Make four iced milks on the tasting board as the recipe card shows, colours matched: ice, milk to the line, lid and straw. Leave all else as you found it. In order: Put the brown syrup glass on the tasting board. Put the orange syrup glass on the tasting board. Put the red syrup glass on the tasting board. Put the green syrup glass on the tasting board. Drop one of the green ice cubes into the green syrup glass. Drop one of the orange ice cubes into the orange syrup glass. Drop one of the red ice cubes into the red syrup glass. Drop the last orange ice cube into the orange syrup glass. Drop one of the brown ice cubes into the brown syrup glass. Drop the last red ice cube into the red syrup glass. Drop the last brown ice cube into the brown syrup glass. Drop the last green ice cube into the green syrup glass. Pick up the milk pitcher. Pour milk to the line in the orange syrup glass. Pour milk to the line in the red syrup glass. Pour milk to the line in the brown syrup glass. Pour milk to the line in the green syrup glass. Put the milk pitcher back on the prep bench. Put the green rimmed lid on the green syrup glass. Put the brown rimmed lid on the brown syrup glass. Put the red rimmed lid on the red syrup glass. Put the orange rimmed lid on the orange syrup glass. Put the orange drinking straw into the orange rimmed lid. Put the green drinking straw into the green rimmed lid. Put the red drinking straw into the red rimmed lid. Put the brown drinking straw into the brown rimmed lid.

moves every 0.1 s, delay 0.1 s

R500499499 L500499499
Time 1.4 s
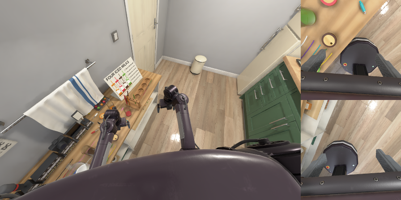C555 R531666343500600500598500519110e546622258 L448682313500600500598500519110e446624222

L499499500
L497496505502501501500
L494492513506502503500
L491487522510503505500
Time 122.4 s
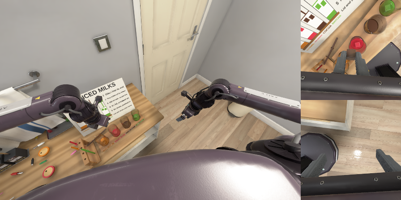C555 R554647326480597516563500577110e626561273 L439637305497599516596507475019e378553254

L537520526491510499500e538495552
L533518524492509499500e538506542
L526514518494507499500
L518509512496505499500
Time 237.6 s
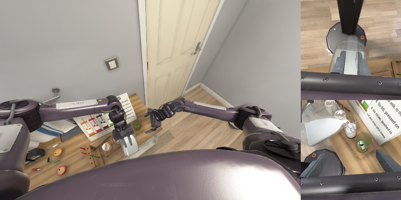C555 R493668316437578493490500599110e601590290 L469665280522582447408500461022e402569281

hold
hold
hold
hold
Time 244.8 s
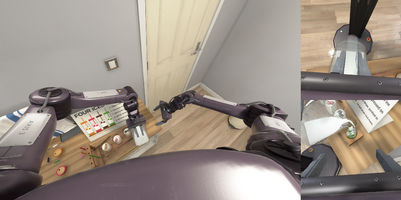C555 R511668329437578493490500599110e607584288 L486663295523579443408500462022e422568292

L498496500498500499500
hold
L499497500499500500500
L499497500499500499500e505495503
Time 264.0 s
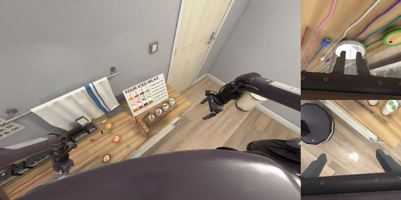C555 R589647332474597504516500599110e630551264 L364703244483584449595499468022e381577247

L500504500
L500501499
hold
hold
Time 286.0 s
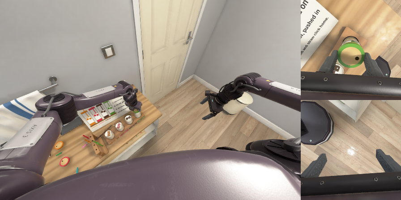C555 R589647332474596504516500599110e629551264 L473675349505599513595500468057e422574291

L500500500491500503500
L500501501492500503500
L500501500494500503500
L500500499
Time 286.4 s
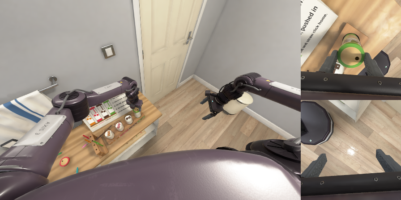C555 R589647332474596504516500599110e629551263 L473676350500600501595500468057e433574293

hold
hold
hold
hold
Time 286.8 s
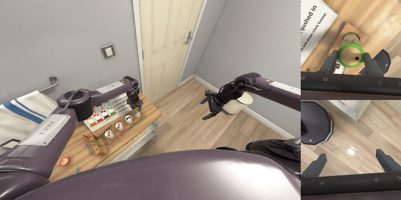C555 R589647332474596504516500599110e629551264 L473676350500600500595500468057e437574294

hold
L499499498
hold
L498498498
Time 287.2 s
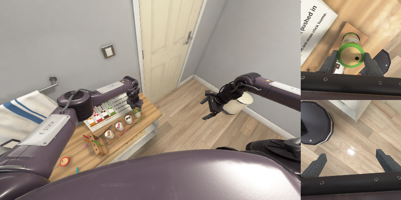C555 R589647332474596504516500599110e629551264 L473676350500600500595500468057e437574294

hold
hold
hold
hold
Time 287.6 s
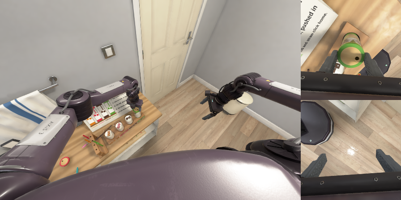C555 R589647332474596504516500599110e629551264 L473676350500600500595500468057e436574294

hold
hold
L499501498
L499504498
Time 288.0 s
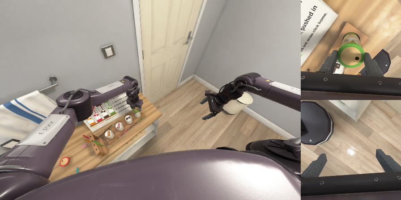C555 R589647332474596504516500599110e629551264 L473676350500600500595500468057e436574294

L499505498
L499506498
L499507498
hold
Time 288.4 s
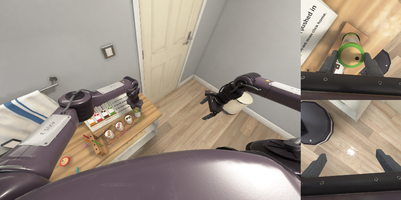C555 R589647332474596504516500599110e629551264 L473677351500600500595500468057e437575295

hold
hold
hold
hold
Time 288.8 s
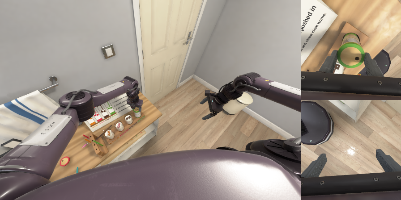C555 R589647332474596504516500599110e629551265 L473677351500600500595500468057e438575295

L498502498
L498499498500500500515
L498498498
hold
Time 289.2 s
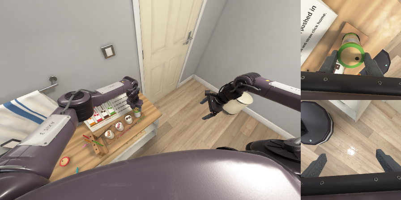C555 R589647332474596504516500599110e629551264 L473677350500600500595500467057e437574294

hold
hold
hold
hold
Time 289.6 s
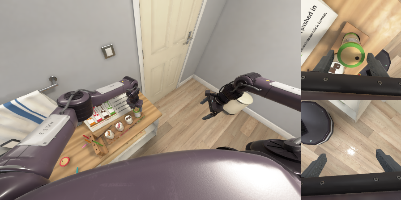C555 R589647332474596504516500599110e629551264 L473677350500600500595500468072e437574294

hold
L498488497
L495478494500498500500e486487502
L483477484500494500500e467486497
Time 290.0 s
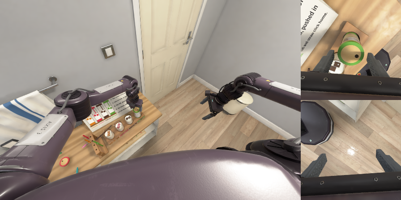C555 R589647332474596504516500599110e629551263 L473673349500600500595500468072e435573294

L470482471500490500500e452492490
L463484465500487499500
L462485464500487499500
L462485463499487500500
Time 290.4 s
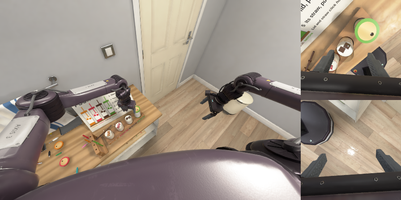C555 R589647332474596504516500599110e629551263 L460665338500600501599500484072e415569289

L463486463499487500500
L463486464499487500500e462486473
L462487464499486500504e464481471
L462488464500486500500e466484467
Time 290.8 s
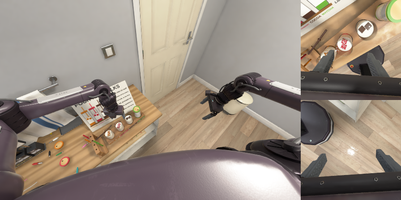C555 R589647332474596504516500599110e629551264 L444659322500600500600500504072e395565277

L461491462500487500500
L461494462499487500500
L461496463499486500505
L461498463500486500500
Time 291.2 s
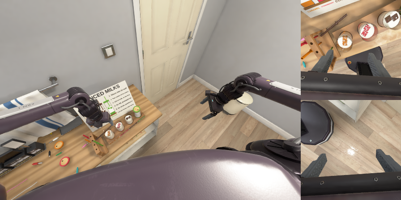C555 R589647332474596504516500599110e630551264 L428655306500600500597500525077e381560260

L461500463500486500497
L461500463500486500500
L460500462500487500500
L461500463500487500500
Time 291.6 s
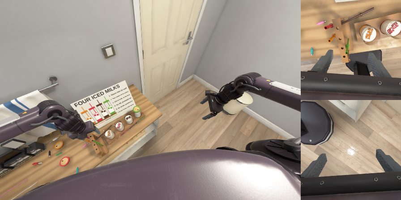C555 R589647332474596504516500599110e630551264 L411655290500600500589500545077e373557237

L461500462499486500500
L461500463500486500500
L462500463500486500500
L462500462500486500500
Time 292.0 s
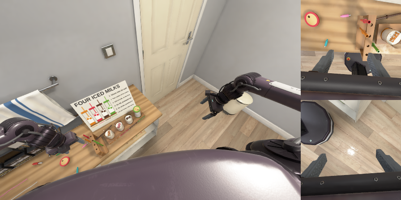C555 R589647332474596504516500599110e630551264 L394655274500600500578500563074e372551215

L461502463500486500500e509489463
L462508464500487500500e509494470
L463513465500487500504
L464519466500487500500
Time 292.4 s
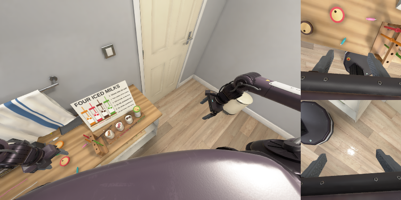C555 R589647333474596504516500599110e630551265 L377658258500600500563500577074e376546198

L466525467500488500500
L468529469500489500500
L469530469500489500497
L470530470500489501500
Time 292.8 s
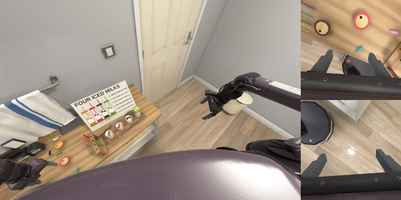C555 R589647333474596504516500599110e630551265 L362669244501600500548500588078e378545195

L470530470500489501500
L470529471500489500507
L472527472500490500500
L478521479500492501500
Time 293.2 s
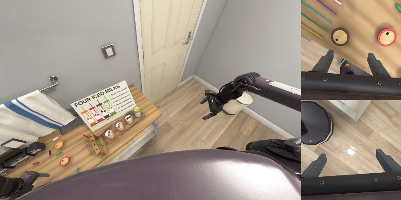C554 R589647333474597504516500599110e630551265 L349683231501600499533500595075e375548202

L486514485500495501500
L494506492
hold
L501499499500499500500
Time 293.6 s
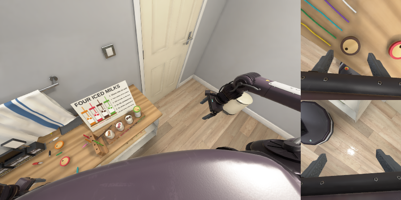C555 R589647333474597504516500599110e630551265 L344688226500600500527500596075e374551208

hold
hold
hold
hold
